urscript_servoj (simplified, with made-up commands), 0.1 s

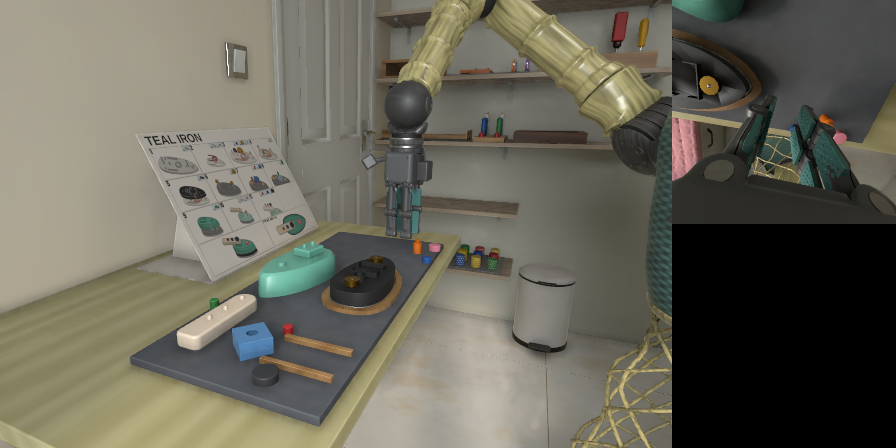R joints 145 36 29 124 -60 -53 91, 606 -207 91, 0 0 -100, -60 -80 0, 30. Torso joints 510. Camera 830 582 306, -11 -96 -25, -99 12 0
servoj([2.5268, 0.6203, 0.5076, 2.1559, -1.0500, -0.9310, 1.5922])
rq_move(187)
set_torso([0.510])

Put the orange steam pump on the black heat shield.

servoj([2.5827, 0.6980, 0.4519, 2.2250, -1.1021, -0.9523, 1.5399])
